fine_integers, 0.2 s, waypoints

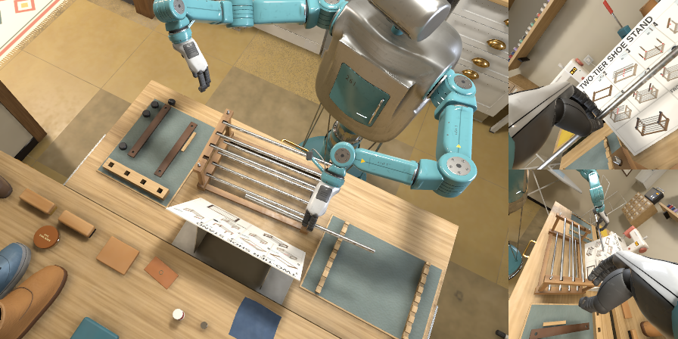R 544 -353 352, 0 0 -100, 26 97 0, 37, tips 15 21 125, 21 73 126, 4 73 126. L 609 170 235, 25 12 -96, -91 -31 -27, 7, tips 15 -39 124, 21 -60 125, 4 -61 125. Base. Camera 997 241 1271, -34 -26 -90, -68 73 5
54377,-35251,35225,4060,31152,-53,3672,1477,2115,12472,2121,7293,12600,432,7279,12566,60932,16993,23532,-23488,16811,-1913,680,1532,-3862,12377,2079,-6007,12534,446,-6077,12524,0,0,0

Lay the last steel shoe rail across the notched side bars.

54364,-35260,35210,4057,31149,-40,3708,1491,2095,12474,2117,7360,12596,435,7282,12562,60469,11535,23332,-23480,16818,-1922,0,1645,-4981,11974,2037,-5203,12279,461,-5750,12399,-1,-2,-1
